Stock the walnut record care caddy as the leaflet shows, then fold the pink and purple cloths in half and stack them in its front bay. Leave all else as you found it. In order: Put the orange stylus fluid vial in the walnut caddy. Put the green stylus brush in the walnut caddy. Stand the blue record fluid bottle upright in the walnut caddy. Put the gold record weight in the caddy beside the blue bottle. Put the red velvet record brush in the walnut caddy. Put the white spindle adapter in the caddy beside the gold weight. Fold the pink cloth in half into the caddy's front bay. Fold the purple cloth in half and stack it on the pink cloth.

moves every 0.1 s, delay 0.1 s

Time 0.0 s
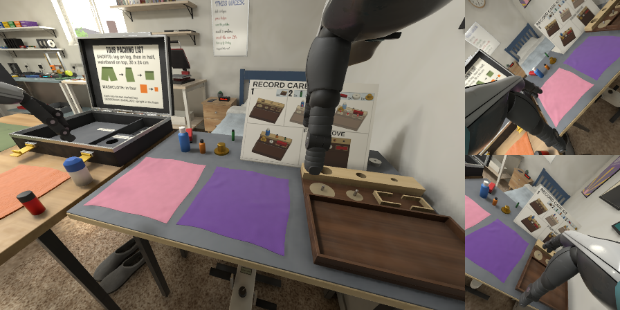C531 R524520295500600499537501593096t515488623i521606624m504606625e580491244 L416533310500600500463500407096t515512623i521394624m504394625e369540263 E522531

hold
L500499500
R500501500 L500498500
Re501498500 L500496499e501498503
Re501496499 L500494499e500496503
R500500500e501494498 L500491499e500493502
Re501494498 L500490500e500491501
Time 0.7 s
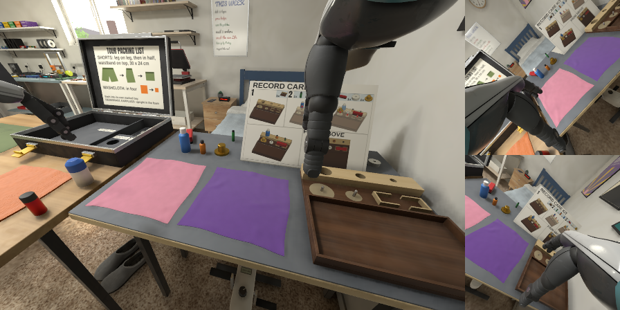C531 R524522296500600500537501593096t515488623i521606624m504606625e581491245 L416533310500600500463500407096t515512623i521394624m504394625e369541265 E522531

Re502492498 L500488500e500489500
Re502491498 L500486500e499487499
Re502490498 L500484499501500500500e499485498
Re501490498 L500484500e499484498
R500501501e501489497 L500482500e499481497
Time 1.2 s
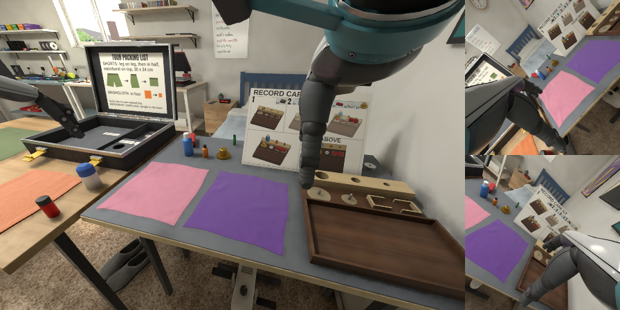C531 R526529300500600500537501593096t515488623i521606624m504606625e583494248 L418533314500600500463500407096t515512623i521394624m504394625e371542269 E522531

Re501488497 L500481500e499479497
R500501500e501487497 L500479500e498478496
Re501486496 L500478500e498476496
Re501487496 L500479500e498476496
Re500488497 L500478500e499477497
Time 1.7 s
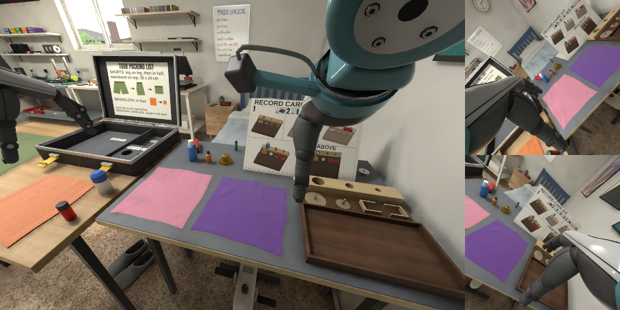C531 R528541306500600499537501593096t515488623i521606624m504606625e585499252 L420534320500600501463501407096t515512623i521394624m504394625e372541273 E522531

Re500489498 L500477500e500476498
Re500489498 L500476500e500476498
Re500488497 L500479500e499477496
Re500488497 L500481500e498478495
Re499488498 L500481500e498478495
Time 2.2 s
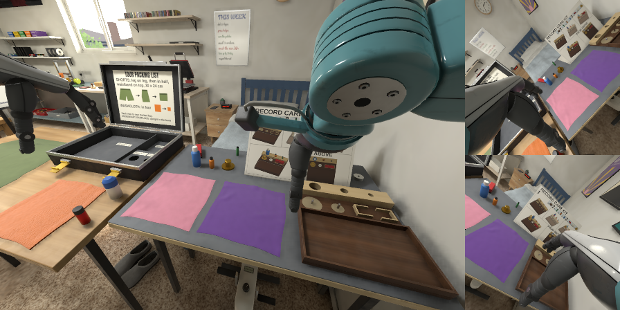C531 R530553311500600499537501593096t515488623i521606624m504606625e587503256 L422532325500600501463501407096t515512623i521394624m504394625e374538277 E522531

Re499488498 L500480500e498477495
Re499487498 L500480500e498476495
Re499487498 L500479500e498475494
R500499500e498487498 L500480501e498475494
Re498486498 L500481501e498476493
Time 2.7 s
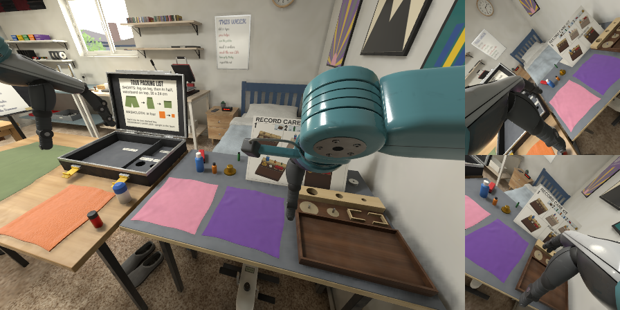C531 R533564317500600499537501593096t515488623i521606624m504606625e588508260 L424533331500600501463501407096t515512623i521394624m504394625e375537280 E522531

Re498487498 L500483500e497477493
Re498489498 L500484500500500500500e498479495
Re498491499 L501485500e499482497
R500500500e499493499 L501487501e500484498
Re498494498 L500489501e500487498
